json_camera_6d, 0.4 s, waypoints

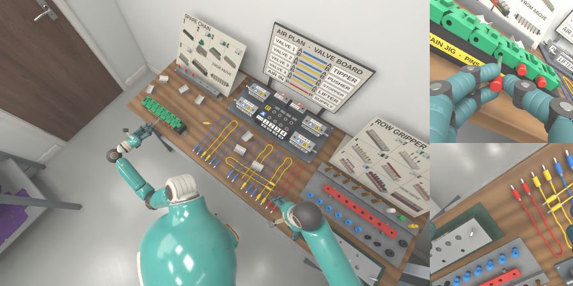R 253 271 757, 6 36 93, -35 -87 36, 126, tips 0 -75 146, 12 74 147, -12 74 147. L -339 -86 1113, 67 -64 37, 66 29 -70, 1, tips 0 8 145, 12 -10 147, -12 -9 146. Base. Camera 1905, -6 -36 -93
{"right": {"position": [0.253, 0.271, 0.757], "rotation": [-0.935, 0.347, -0.077, -0.351, -0.866, 0.355], "gripper": 0.126, "thumb": [0.000, -0.075, 0.146], "index": [0.012, 0.074, 0.147], "middle": [-0.012, 0.074, 0.147]}, "left": {"position": [-0.339, -0.086, 1.113], "rotation": [-0.336, -0.715, -0.613, 0.659, 0.287, -0.695], "gripper": 0.001, "thumb": [0.000, 0.008, 0.145], "index": [0.012, -0.010, 0.147], "middle": [-0.012, -0.009, 0.146]}, "base": [0.000, 0.000, 0.000]}

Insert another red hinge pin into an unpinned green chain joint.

{"right": {"position": [0.253, 0.271, 0.757], "rotation": [-0.935, 0.347, -0.077, -0.351, -0.866, 0.355], "gripper": 0.126, "thumb": [0.000, -0.075, 0.146], "index": [0.012, 0.074, 0.147], "middle": [-0.012, 0.074, 0.147]}, "left": {"position": [-0.337, -0.088, 1.114], "rotation": [-0.337, -0.714, -0.614, 0.660, 0.285, -0.695], "gripper": 0.000, "thumb": [0.000, 0.002, 0.142], "index": [0.012, -0.003, 0.144], "middle": [-0.012, -0.004, 0.145]}, "base": [0.000, 0.000, 0.000]}
